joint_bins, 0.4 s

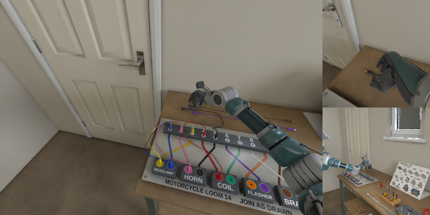R joints 63 29 -65 76 64 -46 47, 690 9 895, -4 54 -84, 100 9 1, 11, tips 18 29 106, 17 66 108, 6 43 74, -10 40 66, -22 39 59. Torso joints 664. Base. Camera 134 17 1390, 70 18 -69, 24 -97 0

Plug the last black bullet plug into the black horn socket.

127 127 128 127 127 129 128 29 128 128 128 128 128 128 128 128 128 128 128 128 128 128 128 128 128 128 128
